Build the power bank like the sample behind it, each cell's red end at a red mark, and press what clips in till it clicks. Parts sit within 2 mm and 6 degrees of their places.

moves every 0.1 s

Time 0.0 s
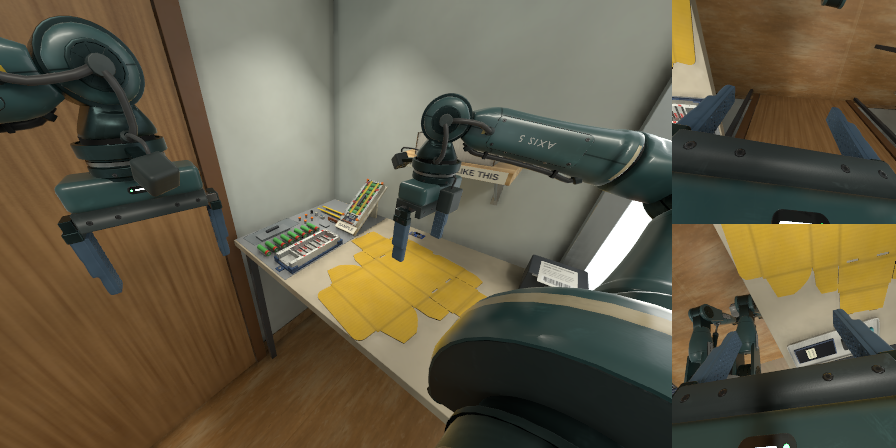C529 R539560339500600499579501561110e605522308 L448548310500600500422500438110e406507248 E462529

hold
R500498500 L500498500
R500492500e500492500 L500492500e500492500
R500485500e500484500 L500484500e500484500
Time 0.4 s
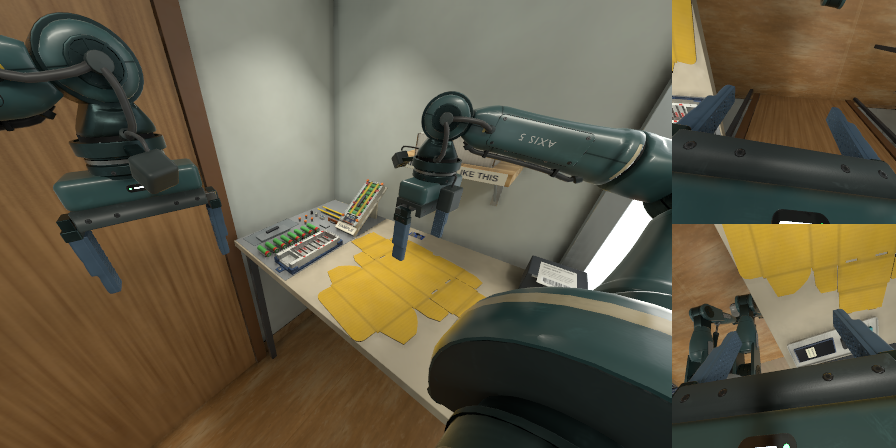C529 R539560339500600499579501561110e605523307 L448548310500600500422500438110e406508248 E462529

R500478500e500478500 L500478500e500478500
R500473500e499476500 L500474500e501476500
R500474500e499477500 L500474500e501476500
R500476500e500478500 L501476500e501478500
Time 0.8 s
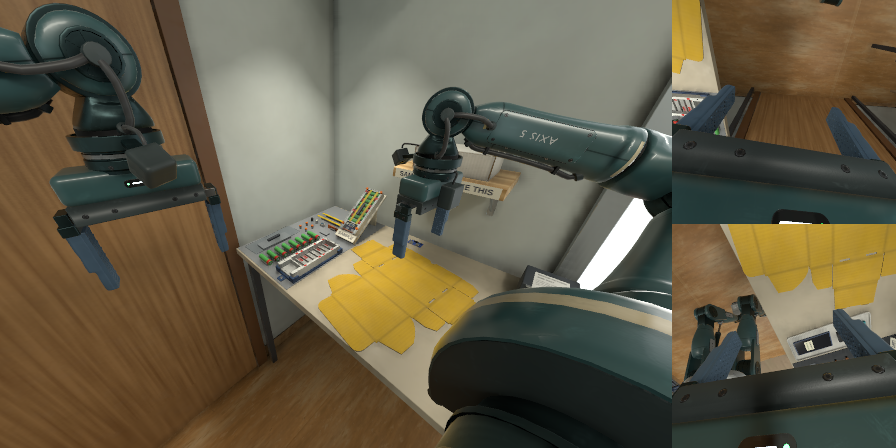C529 R539558339500600500579501561110e605522308 L448547310500600500422500438110e407507248 E462529

R500479500e500479500 L500479500e500479500
R500480500e500479500 L500480500e500480500
R500481500e500480500 L500481500e499480500
R500480500e500479500 L500480500e500479500
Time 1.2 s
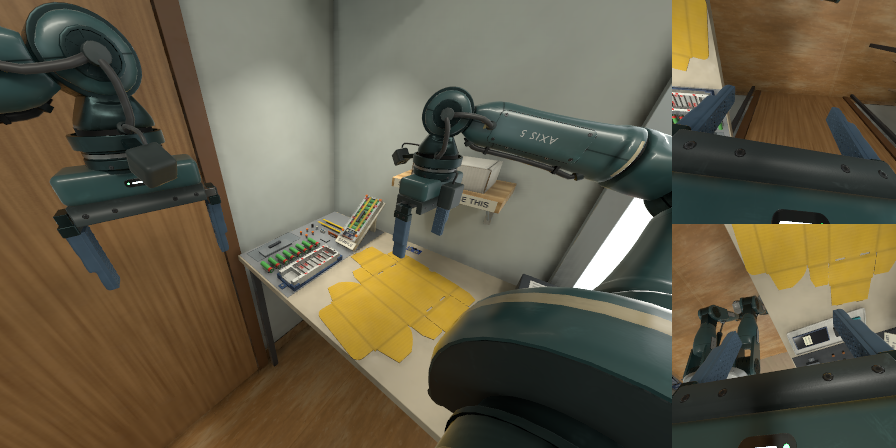C529 R539558339500600499579501561110e605522308 L448547310500600500422500438110e407507248 E462529

R500479500e500479500 L500479500e500479500
R500480500e500480500 L500480500e499480500
R500485500e501482500 L500485500e498482500
R500493500e501489500 L500493500e498489500
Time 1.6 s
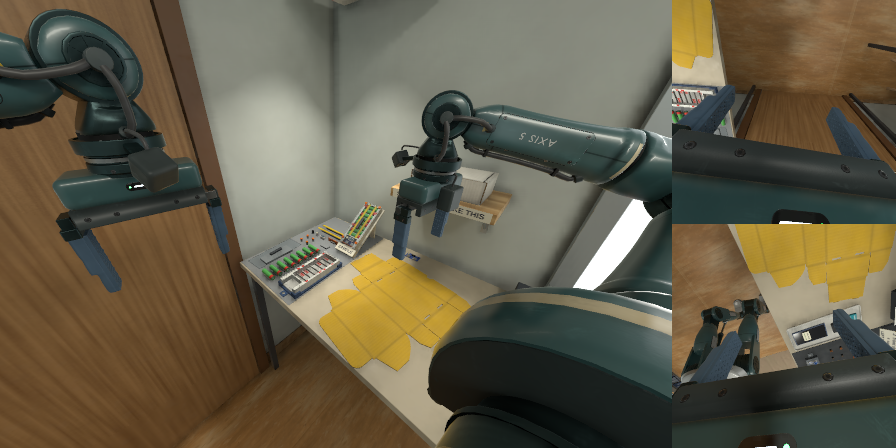C529 R539560339500600499579501561110e605522308 L448548310500600500422500438110e406507248 E462529

hold
hold
hold
hold
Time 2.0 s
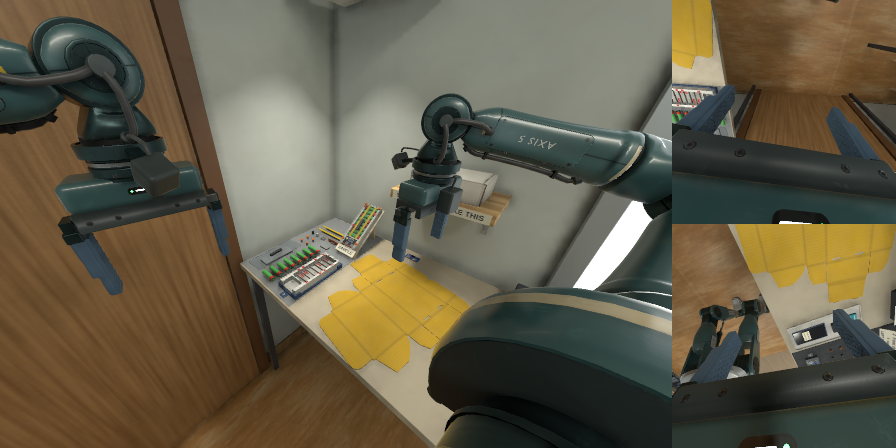C529 R539560339500600499579501561110e605522308 L448548310500600500422500438110e406507248 E462529

hold
B501501497
B502502492
B504504485
B505506478
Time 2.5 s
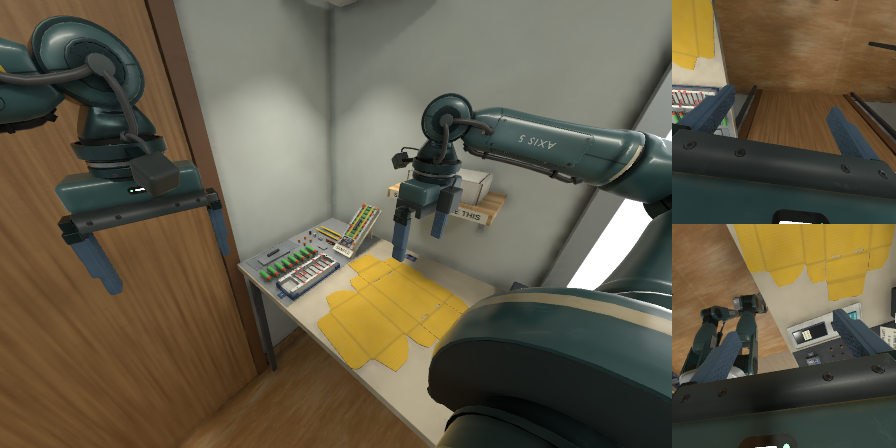C529 R539560339500600499579501561110e605522308 L448548310500600500422500438110e406507248 E462529

B507508470
B509510464
B511511458
B512512452
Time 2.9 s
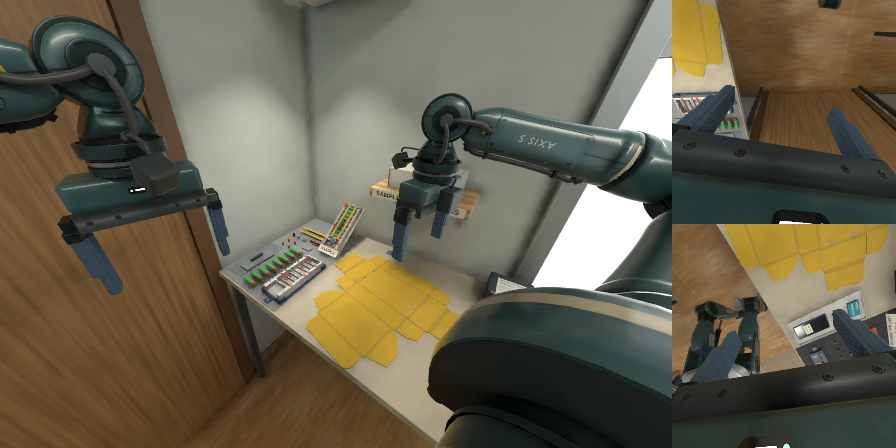C529 R539560339499600499579501561110e605522308 L448548310500600500422500438110e406507248 E462529

B513514445
R500500500 B515515440
B516517435
B518518431
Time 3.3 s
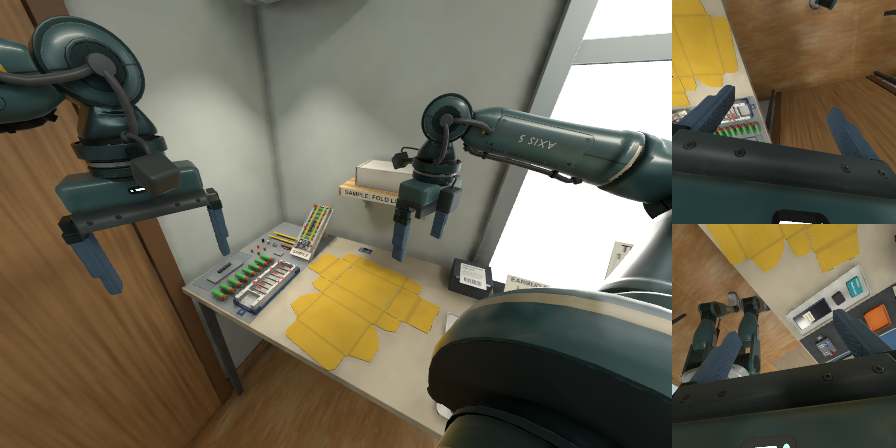C529 R539560339499600500579501561110e605522308 L448548310500600500422500438110e406507248 E462529

B519519427
B520519423
B520520420
B521521418
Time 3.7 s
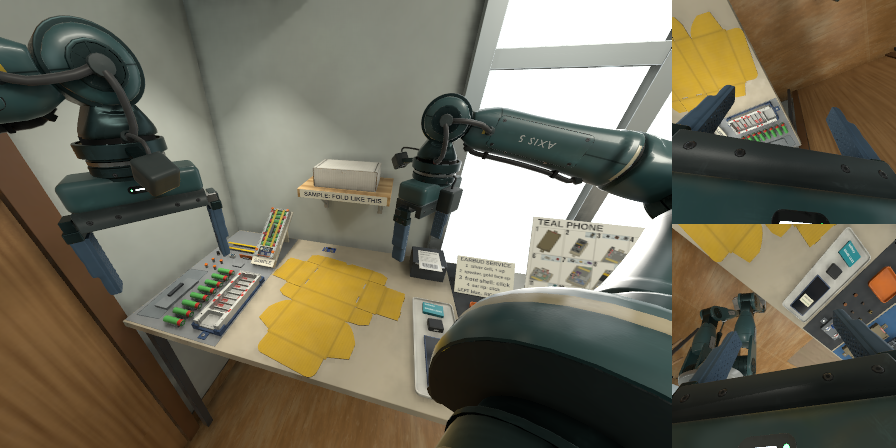C529 R539560339499600499579501561110e605522308 L448548310500600500422500438110e406507248 E462529

B522521416
B522522413
B523522412
B522522413
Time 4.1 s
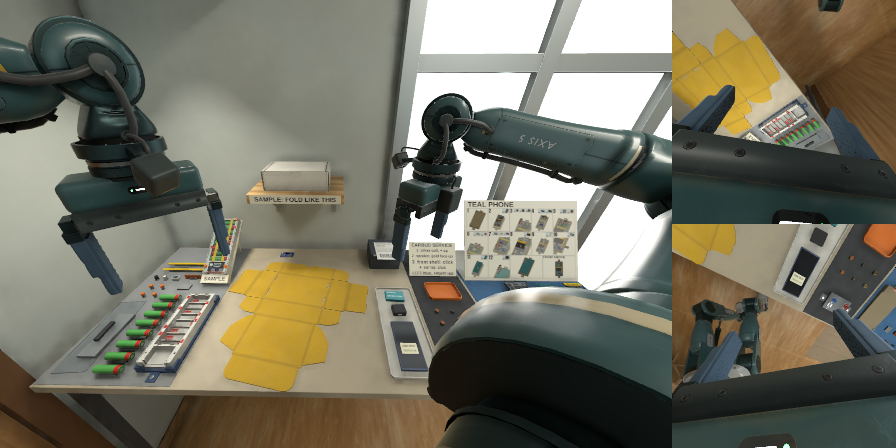C529 R539560339499600499579501561110e605522308 L448548310500600500422500438110e406507248 E462529

B522521413
B522522413
B522521416
B522521417
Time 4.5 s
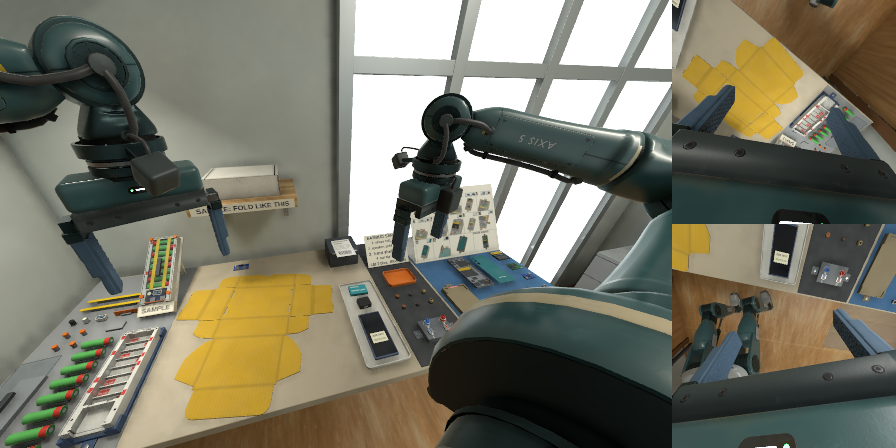C529 R539560339499600499579501561110e605522308 L448548310500600500422500438110e406507248 E462529

B521520419
B520520422
L500500500 B519519426
B517518431
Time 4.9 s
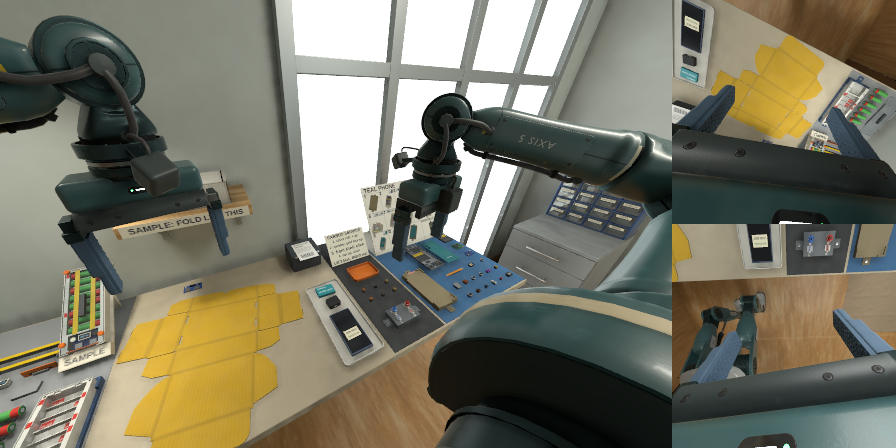C529 R539560339499600499579501561110e605522308 L448548310500600500422500438110e406507248 E462529

B516516435
B515515440
B514514446
B512513452
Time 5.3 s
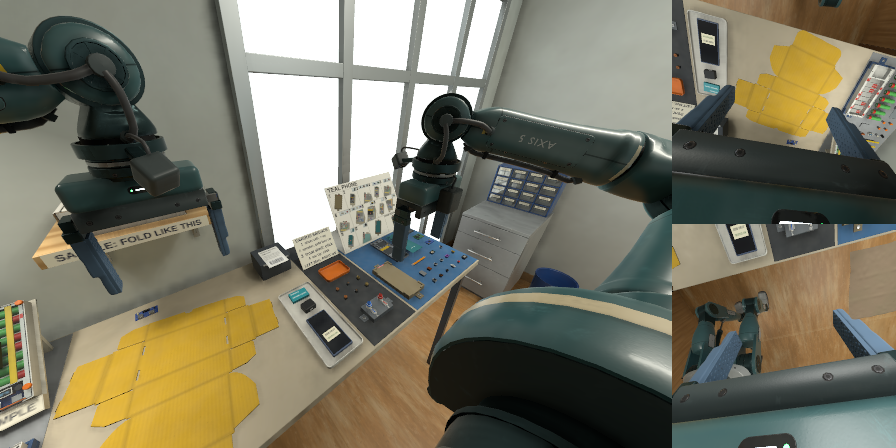C529 R539560339499600499579501561110e605522307 L448548310500600500422500438110e406507248 E462529

B510511458
B509509464
B507508470
B505506478
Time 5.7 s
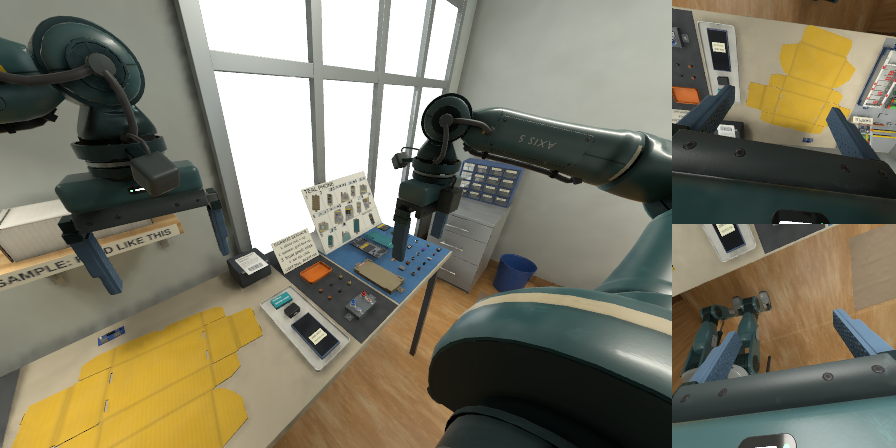C529 R539560339499600499579501561110e605522307 L448548310500600500422500438110e406507248 E462529

B504504485
B502502492
hold
hold
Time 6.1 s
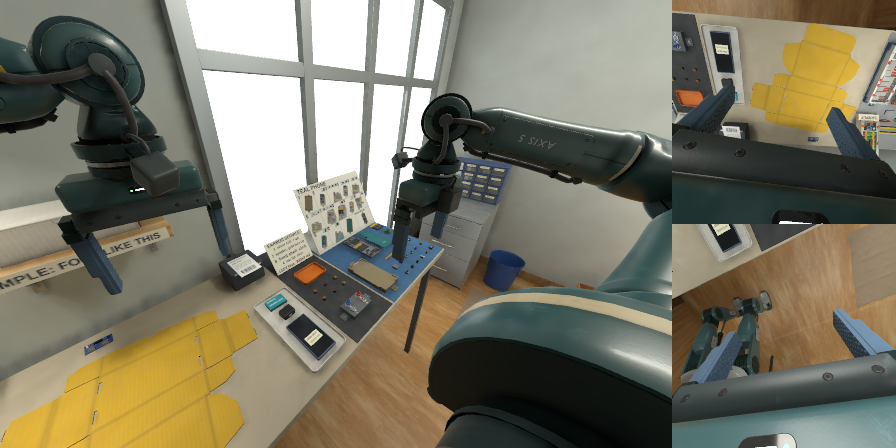C529 R539560339500600499579501561110e605522307 L448548310500600500422500438110e406507248 E462529

hold
hold
hold
E506501
E525504
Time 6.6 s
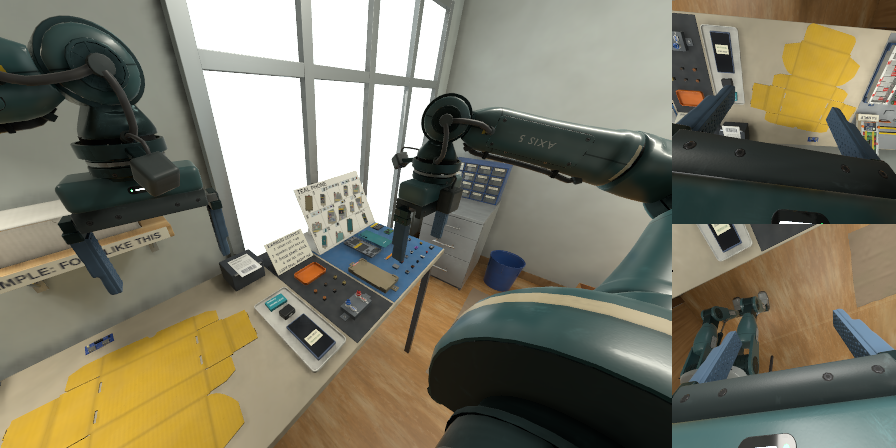C529 R539560339500600499580501561110e605522307 L448548310500600500421500438110e406507248 E462529

E553508
E585512
E615517
E639520
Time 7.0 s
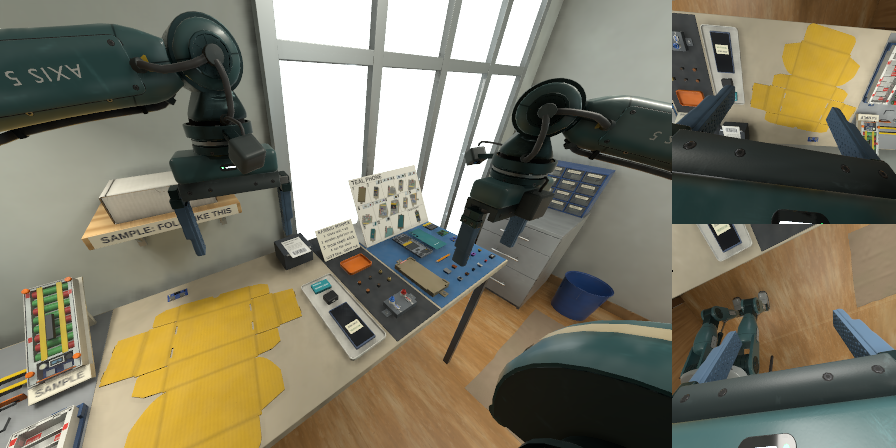C531 R569559323499600500594501535110e624521274 L474547322500600500407500464110e416506275 E479531

E656523
E662524
E659524
E647522
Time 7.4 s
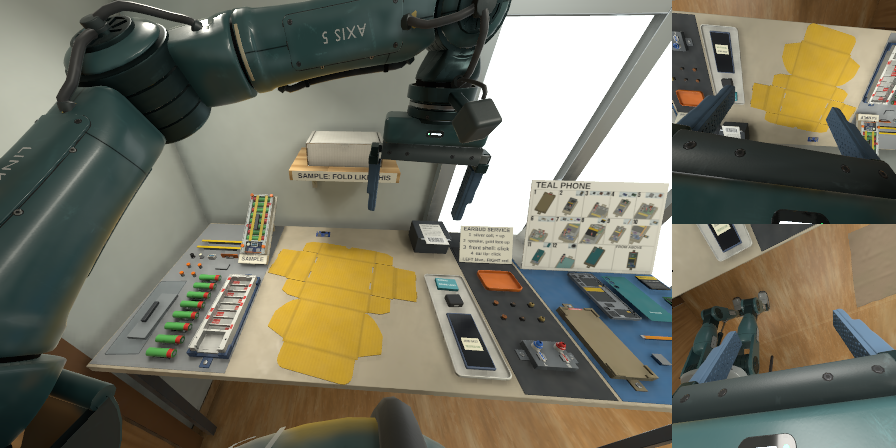C537 R613557261499600500595501470110e625519189 L537545319500600500404500529110e463504318 E517537

E626519
E598514
E564509
hold
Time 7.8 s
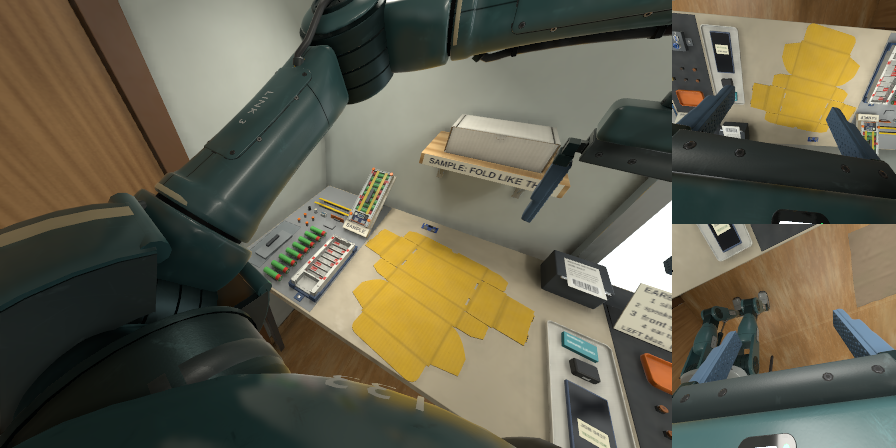C541 R615556207499600500571501430110e593517137 L573544293500600500428500569110e507502326 E544541

hold
hold
hold
hold
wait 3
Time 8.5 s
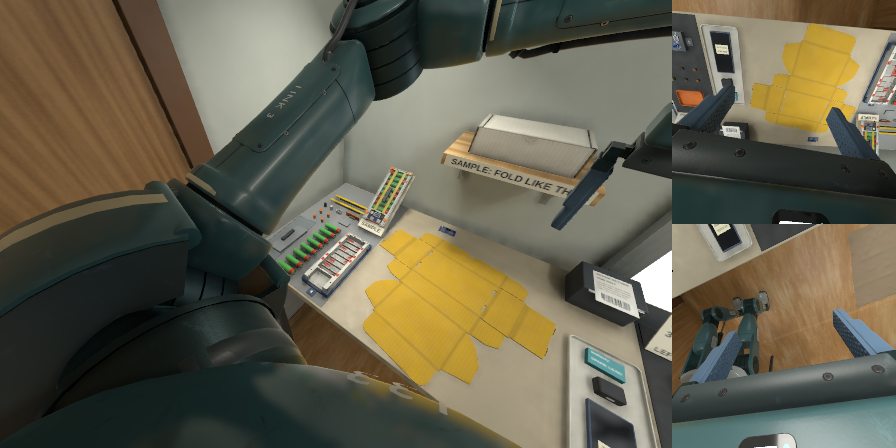C541 R614555202499600500568501426110e589517133 L576544290500600500431500572110e511502326 E547541

L498503503499499500500
L496507507498498500500e497510510
L493512511497496500500e495518516
L490517516497494500500e492524521
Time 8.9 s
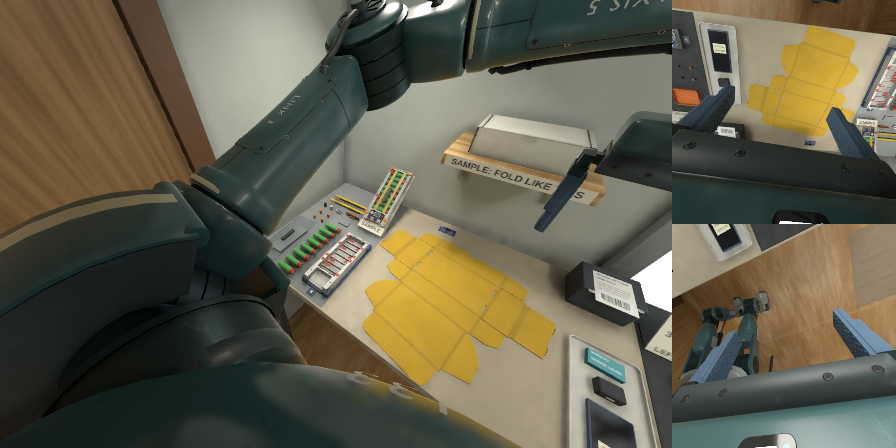C541 R614555202499600500568501427110e589517133 L574547293500600497428502570110e510506330 E547541

L487521520496492500500e488530525
L484525523496490500500e484536527
L480529527496487500500e479542528
L477533530496485500500e474546527
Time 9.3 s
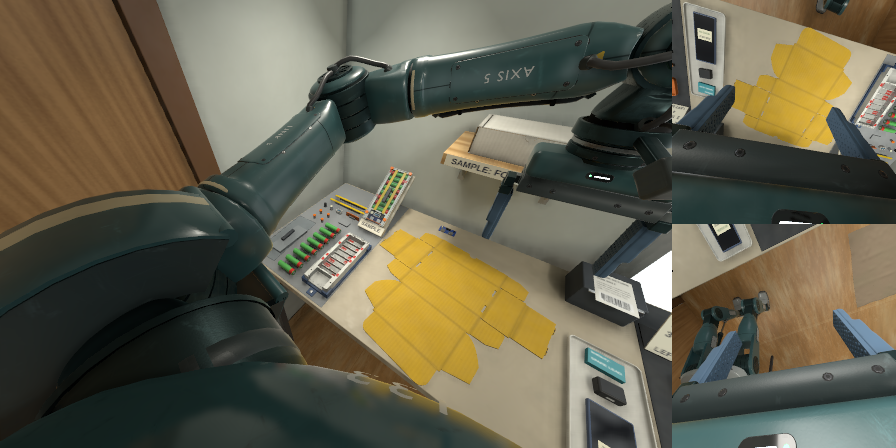C541 R614555202499600501568501427110e589517133 L567558303501600491418506557110e503521341 E547541

L473535532497484499500e468549525
L469537532498482499500e461548522
L465538533499479500500e456547517
L461538532501478500500e452546512
